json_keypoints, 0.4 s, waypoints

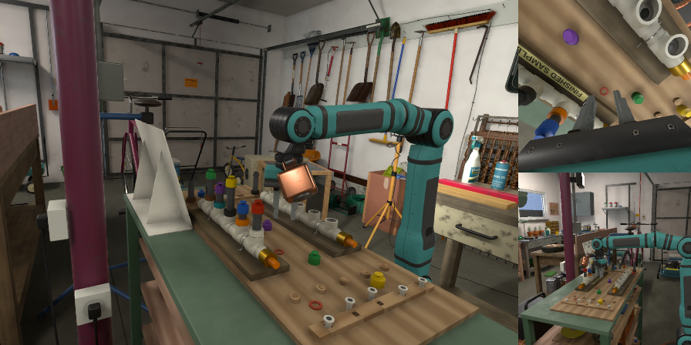R 653 -39 107, 0 0 -100, -79 62 0, 32. Camera 1126 525 376, -55 -80 -22, -83 55 6
{"arm": {"points": [653.0, -38.8, 227.3, 673.0, -55.4, 107.3, 632.1, -23.2, 107.3]}}

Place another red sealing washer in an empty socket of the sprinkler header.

{"arm": {"points": [672.9, -23.7, 162.1, 694.5, -39.1, 42.2, 652.4, -8.6, 42.0]}}
